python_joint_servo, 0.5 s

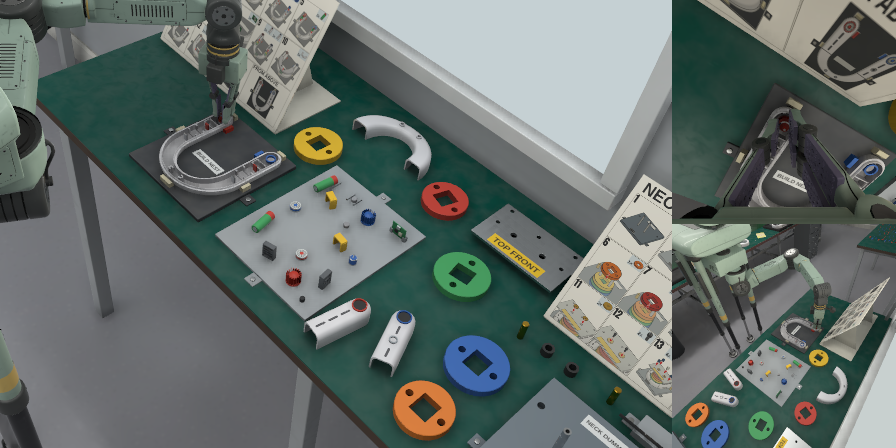R joints -67 103 89 100 77 90 -66, 715 144 41, 0 1 -100, 55 -83 -1, 12. Torso joints 589. Base. Camera -10 -937 1093, 49 48 -73, 77 -63 10
arm.servo_j([-1.170, 1.800, 1.548, 1.744, 1.347, 1.562, -1.159])
arm.gripper.move(0.012)
torso.move(0.589)
base.move(0.000, 0.000, 0.000)

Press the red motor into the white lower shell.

arm.servo_j([-1.170, 1.805, 1.542, 1.739, 1.336, 1.569, -1.155])
arm.gripper.move(0.000)
